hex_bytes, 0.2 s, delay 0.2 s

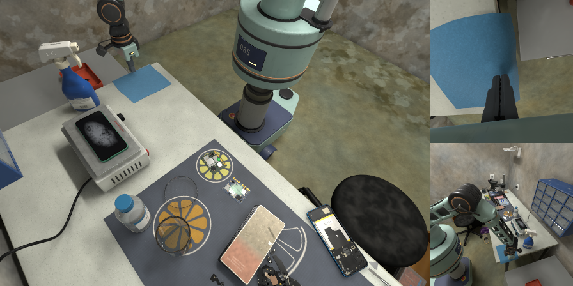R -265 577 666, 5 100 -4, -67 6 74, 0. Camera 579, 6 84 54, 100 -7 0

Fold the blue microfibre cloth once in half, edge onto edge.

804862762AB97F67F47F3
